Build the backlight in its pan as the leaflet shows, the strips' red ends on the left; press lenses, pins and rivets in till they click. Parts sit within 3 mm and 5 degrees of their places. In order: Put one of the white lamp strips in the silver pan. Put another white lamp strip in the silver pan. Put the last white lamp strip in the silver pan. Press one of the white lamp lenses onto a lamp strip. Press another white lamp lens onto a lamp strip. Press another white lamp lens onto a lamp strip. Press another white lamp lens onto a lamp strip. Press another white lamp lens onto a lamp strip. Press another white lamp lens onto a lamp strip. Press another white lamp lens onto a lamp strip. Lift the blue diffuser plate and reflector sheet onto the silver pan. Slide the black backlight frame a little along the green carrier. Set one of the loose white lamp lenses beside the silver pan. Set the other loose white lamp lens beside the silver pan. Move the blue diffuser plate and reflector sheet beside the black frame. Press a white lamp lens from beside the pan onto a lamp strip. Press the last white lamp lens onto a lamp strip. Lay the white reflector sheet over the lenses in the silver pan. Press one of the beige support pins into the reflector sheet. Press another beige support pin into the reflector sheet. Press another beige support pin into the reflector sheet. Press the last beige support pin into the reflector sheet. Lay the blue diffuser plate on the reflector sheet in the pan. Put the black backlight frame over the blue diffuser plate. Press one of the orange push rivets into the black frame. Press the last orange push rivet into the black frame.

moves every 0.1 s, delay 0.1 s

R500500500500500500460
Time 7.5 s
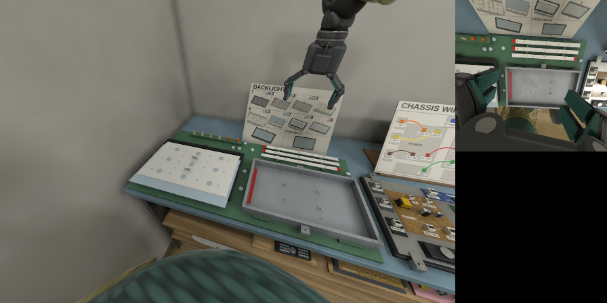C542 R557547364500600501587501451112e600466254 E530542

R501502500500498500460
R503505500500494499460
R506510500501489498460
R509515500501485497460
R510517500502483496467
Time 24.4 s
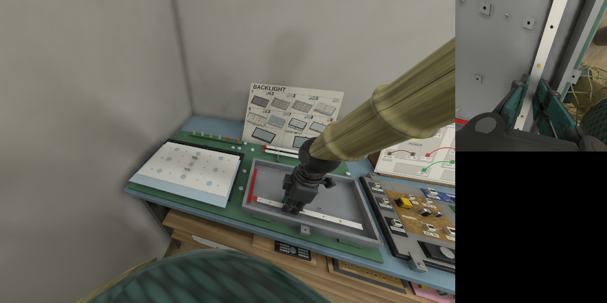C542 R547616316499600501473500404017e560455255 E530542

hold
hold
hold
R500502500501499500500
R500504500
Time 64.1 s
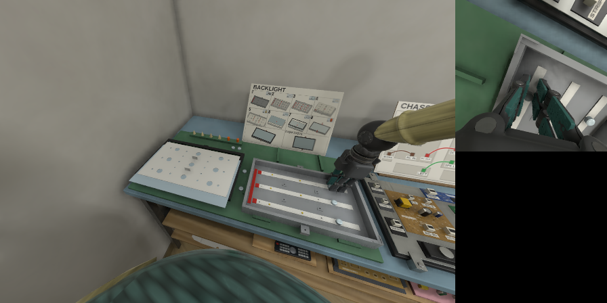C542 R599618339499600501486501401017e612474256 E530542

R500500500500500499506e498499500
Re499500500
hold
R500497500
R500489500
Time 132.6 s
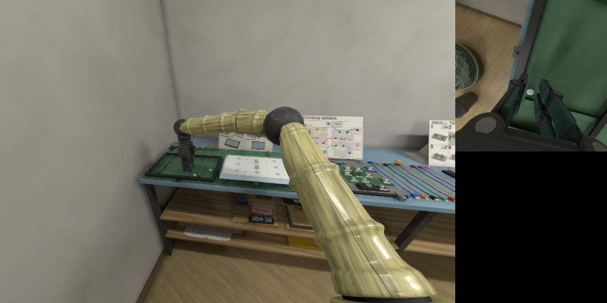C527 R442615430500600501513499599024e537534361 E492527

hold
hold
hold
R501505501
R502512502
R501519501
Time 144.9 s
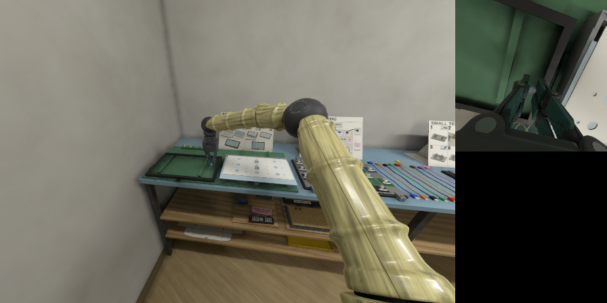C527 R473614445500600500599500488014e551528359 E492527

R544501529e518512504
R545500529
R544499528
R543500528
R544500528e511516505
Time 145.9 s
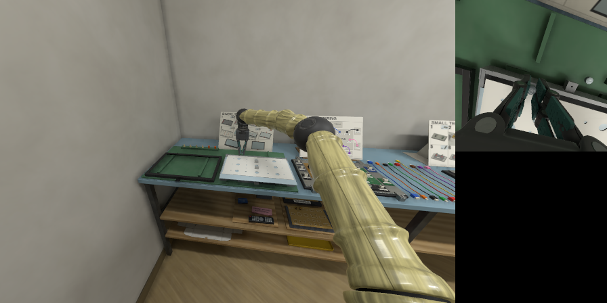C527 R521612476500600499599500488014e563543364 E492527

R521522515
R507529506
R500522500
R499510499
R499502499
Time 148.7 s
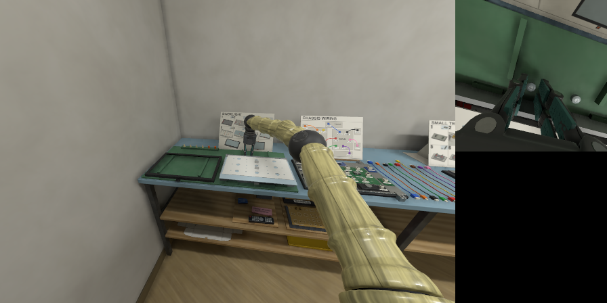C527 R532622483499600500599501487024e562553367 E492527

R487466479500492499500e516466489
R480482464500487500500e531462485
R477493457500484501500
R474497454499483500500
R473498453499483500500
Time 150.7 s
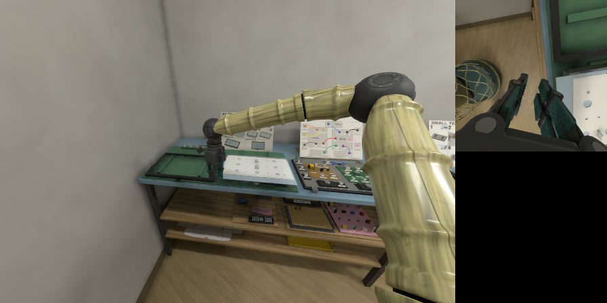C527 R480605395500600501553499585024e584512345 E492527

R493500487499495501500
hold
R499499499499500500500
hold
hold
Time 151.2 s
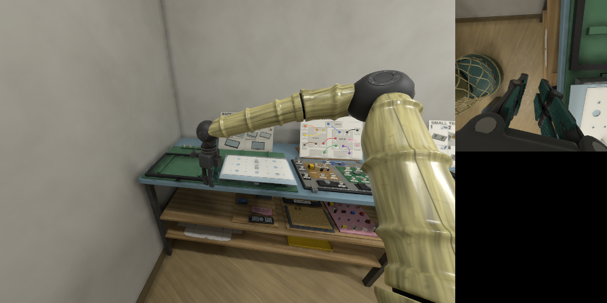C527 R476604388500600501546500589024e583511345 E492527

R500501502503499499500
R501501503506499498500
R501501504510498496500
R501501506514497494500
R501501507517496493500e483480490
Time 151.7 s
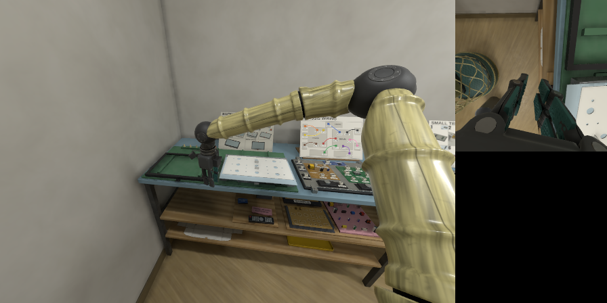C527 R477605389503600509544491589024e581508344 E492527

R501502507517496493500
R501501507517497494500
R502501507517497493500
R501501507517496493500e476483490
R501501507517496493500e476485491
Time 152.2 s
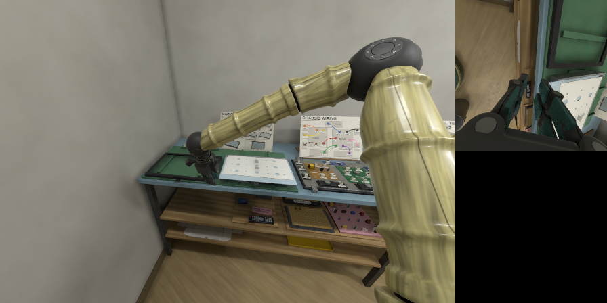C527 R477606393513591540535458584024e570497338 E492527

R502502508517497493500e473486491
R501501507517497493500e471488492
R501501506517496493500e472490493
R503502507517497493500e471492495
R506502506517498493500e472495496
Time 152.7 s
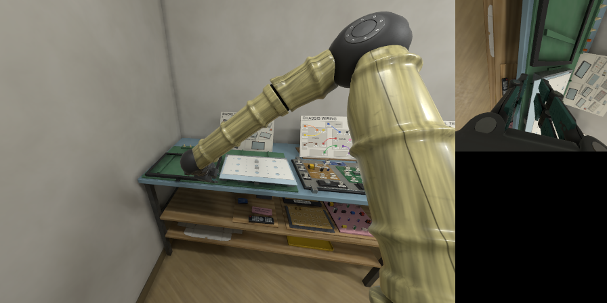C527 R478607398520572567523430568024e556490334 E492527

R509503504518498493500e472497497
R514505502518498494500e474500499
R518505501518499495500e475503502
R520506501518500495500e474506504
R521507500518501494500e472510506
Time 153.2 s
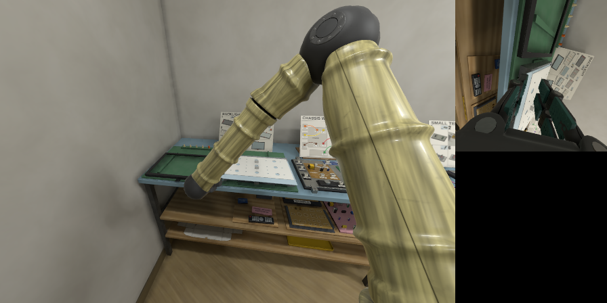C527 R484609400524543587512410542024e542489333 E492527

R521507500517501494500e472513509
R523507500517501495500e473516510
R531506498517500495500e480516511
R540506496515500495500e491515511
R549504495509501497500e506508508
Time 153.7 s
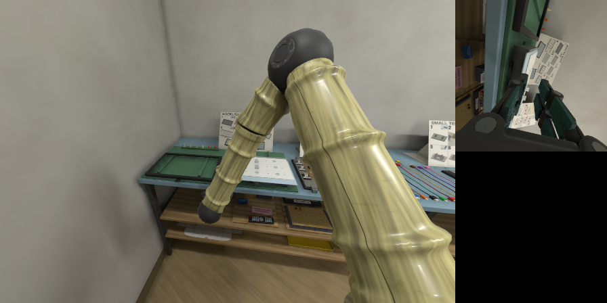C527 R497613400527511596503401511024e530496337 E492527

R552503495504501499500e519501505
R552501494e527498503
R552502493e530497501
R552502494e530497499
R550501494e517495496
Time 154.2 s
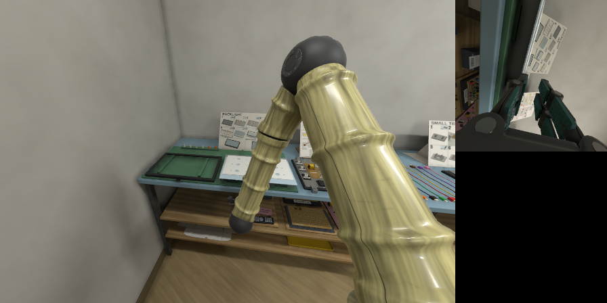C527 R525614397527502596500400502024e540497339 E492527

R540500495e497493494
R527500496e494495496
R513500498
R505500500
hold
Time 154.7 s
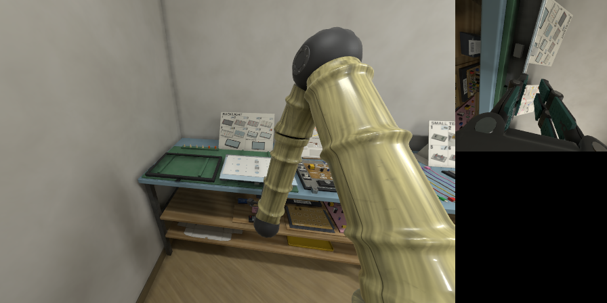C527 R544615395527502596500400502024e543495338 E492527

hold
hold
hold
hold
R500500500
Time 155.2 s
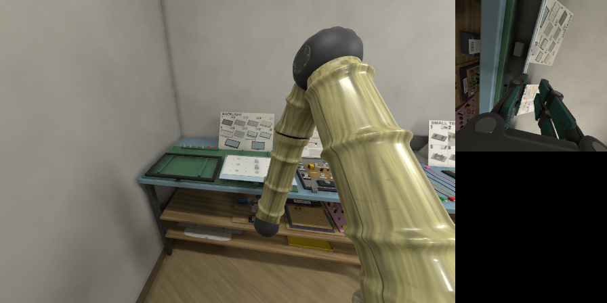C527 R544615395527502596500400502024e543494338 E492527

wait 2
R499500500
hold
R498504501
R497512504e489513509
R497516509501500500500e475515510
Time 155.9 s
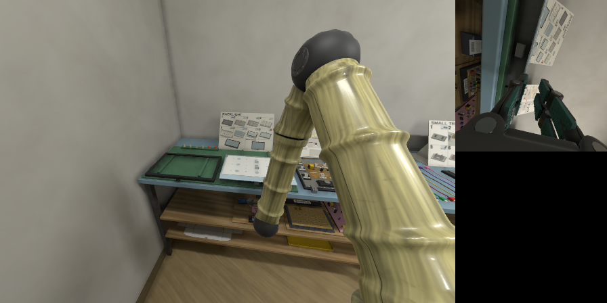C527 R544616396527502596500400502024e543495338 E492527

R500511516e475511506
R503504518e488505503
R506500518
R505500514
R502500507
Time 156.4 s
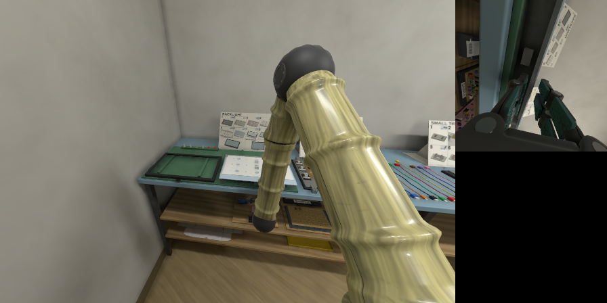C527 R545621404527501596500400501024e535500342 E492527

hold
hold
R499500500500500500476
R499500500
hold
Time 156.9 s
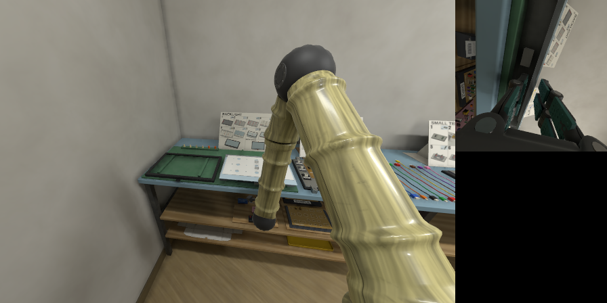C527 R545621405527501596500400501017e536500342 E492527

hold
hold
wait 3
R501492499
R499486499
R486483500
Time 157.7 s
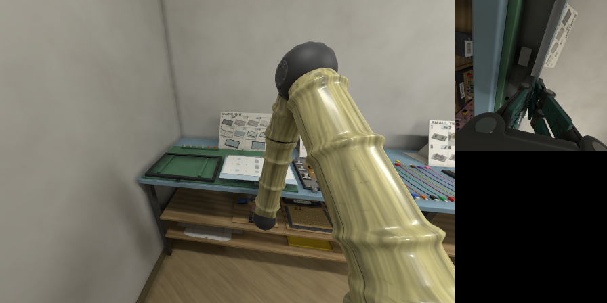C527 R545619405527501596500400501002e536499341 E492527

R471485502
R458491504
R450496505
R445498505503499500500
R445499505503498500500e471508499
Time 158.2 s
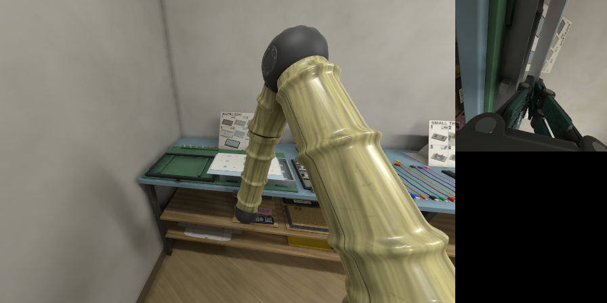C527 R525614407529502596500400502002e527495335 E492527

R446500505e474508499
R447500505e473508498
R446499504e472509497
R445499504503498501500e476510499
R445500505e492515510
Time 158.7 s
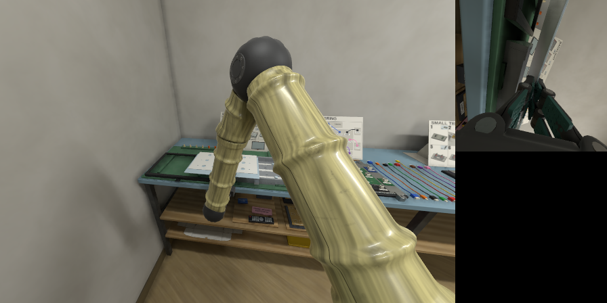C527 R495614409528501596500400501002e511498333 E492527

R446500505e492516511
R447500505e484515506
R445499504e490520511
R445500504e489521511
R448502506e478520504
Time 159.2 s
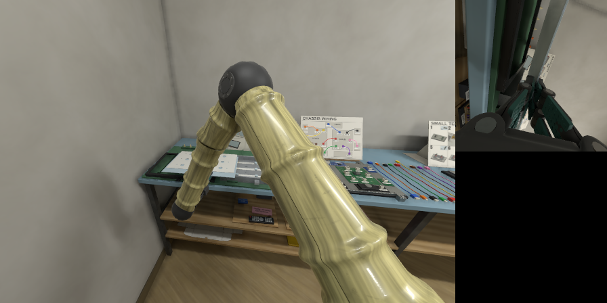C527 R465614412528500596500400500002e505507338 E492527

R447505504502498500500e479526507
R448509503e486532513
R462511504e486528510
R475509503
R487503500
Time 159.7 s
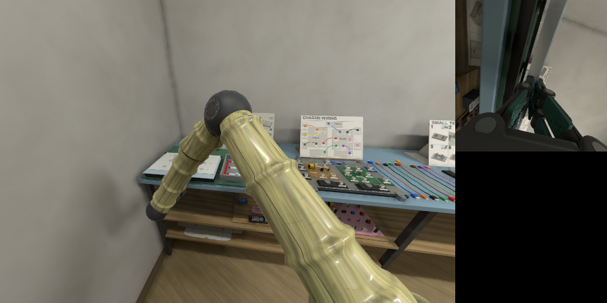C527 R440619413527500596500400500002e496521342 E492527

R497500499
hold
hold
R500504501502501500500
R501510503
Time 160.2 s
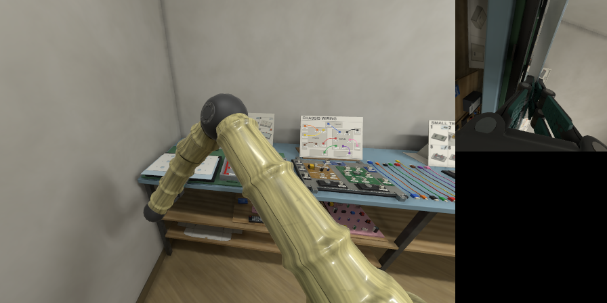C527 R438620414526500597500400500002e493523342 E492527

R501512502
R500509500
R500505499
hold
hold
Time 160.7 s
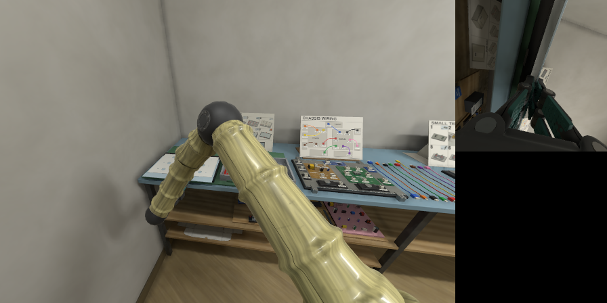C527 R438625415527498596500400498002e491528343 E492527

hold
R500500500498500500516
hold
hold
hold
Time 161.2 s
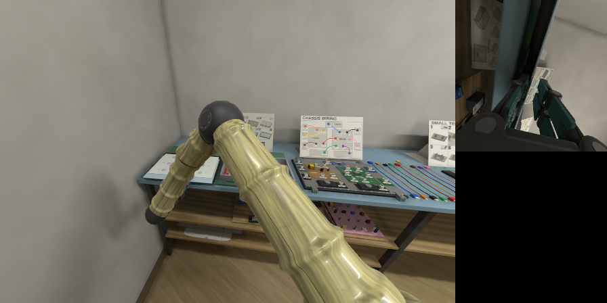C527 R438625415527500596501400500022e491527344 E492527

R500500498
R498501490e499502500
R495502481e495502498
R492503474e491500495
R491501472500501500500e490500494
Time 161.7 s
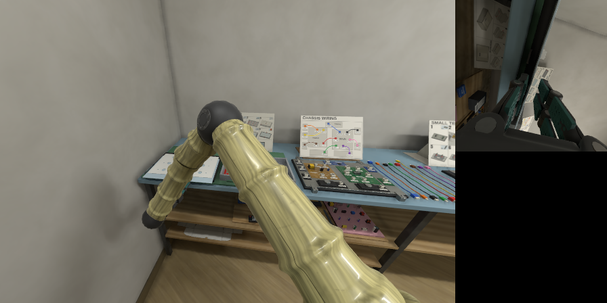C527 R437625409527500596500400500022e491527343 E492527

R493493477498503503500e500494497
R496482486495506508500e512487500
R499473494492509511500e522482503
R501471498491510512500e527483505
R503475504491510513500e528488507
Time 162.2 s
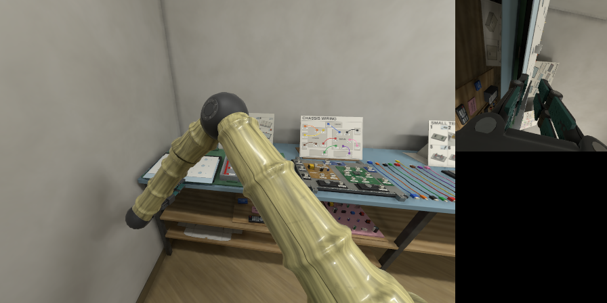C527 R434617400535513593513401509022e494522342 E492527

R506481509492511513500e527494509
R509487512492511512500e527499511
R509491513491510512500e527502512
R509493513491510513500e526503512
R510492514492511513500e526504511
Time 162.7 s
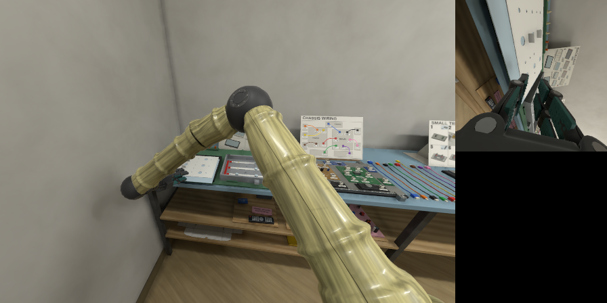C527 R438609405547538580539410520022e509519347 E492527

R510493514492511513500e525505511
R510493513492510513500e525505510
R509492513492510513500e525506510
R509492513492510513500e524507509
R509493513492510513500e523508509
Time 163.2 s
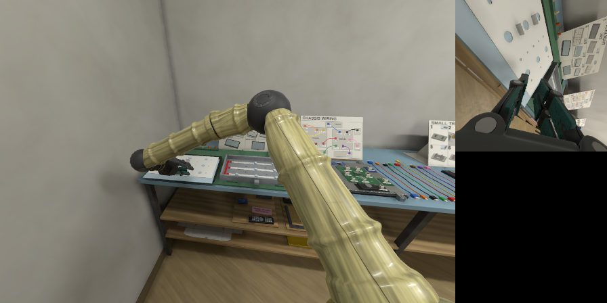C527 R444605413549561562564426522022e522522353 E492527

R509493513491510513500
R509493513491510513500
R510495513492510512500
R509497512492510512500e521513508
R509499512492511513500
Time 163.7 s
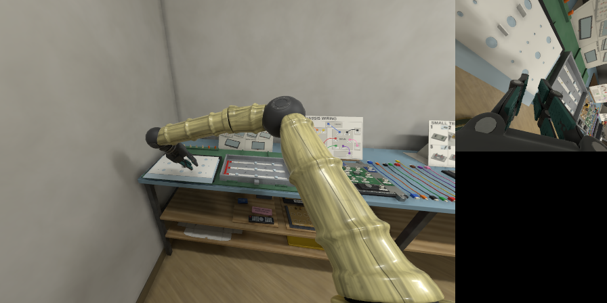C527 R449602420542581541583448518022e534526358 E492527

R510500512492511513500
R510500512491510513500
R509499512491510513500
R509500512492510513500e521517507
R509501512492510513500e520517507
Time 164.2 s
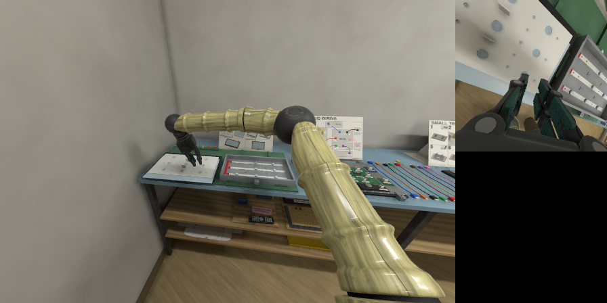C527 R454601427526595520596472507022e545534362 E492527

R510500512492511513500e520517506
R509500512492510513500
R509500512492510512500
R507500509494508510500
R504500506496505507500
